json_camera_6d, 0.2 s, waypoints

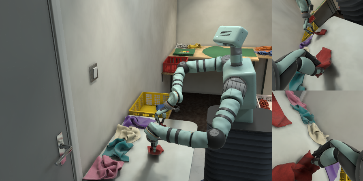R 157 212 1707, 1 93 37, -100 1 -1, 0, tips 13 29 105, 21 41 105, 5 41 107. L 99 322 1426, 4 92 39, 5 39 -92, 0, tips 13 -31 106, 17 -43 106, 4 -42 106. Base. Camera 997, -3 -93 -36
{"right": {"position": [0.157, 0.212, 1.707], "rotation": [0.014, 0.367, -0.930, -1.000, 0.010, -0.011], "gripper": 0.000, "thumb": [0.013, 0.029, 0.105], "index": [0.021, 0.041, 0.105], "middle": [0.005, 0.041, 0.107]}, "left": {"position": [0.099, 0.322, 1.426], "rotation": [0.998, -0.054, 0.035, 0.053, 0.388, -0.920], "gripper": 0.000, "thumb": [0.013, -0.031, 0.106], "index": [0.017, -0.043, 0.106], "middle": [0.004, -0.042, 0.106]}, "base": [0.000, 0.000, 0.000]}

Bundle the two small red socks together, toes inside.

{"right": {"position": [0.156, 0.203, 1.703], "rotation": [0.013, 0.367, -0.930, -1.000, 0.011, -0.010], "gripper": 0.000, "thumb": [0.015, 0.052, 0.096], "index": [0.016, 0.029, 0.099], "middle": [0.004, 0.032, 0.101]}, "left": {"position": [0.098, 0.313, 1.422], "rotation": [0.998, -0.055, 0.033, 0.052, 0.389, -0.920], "gripper": 0.001, "thumb": [0.015, -0.056, 0.095], "index": [0.016, -0.029, 0.099], "middle": [0.004, -0.034, 0.102]}, "base": [0.000, 0.000, 0.000]}
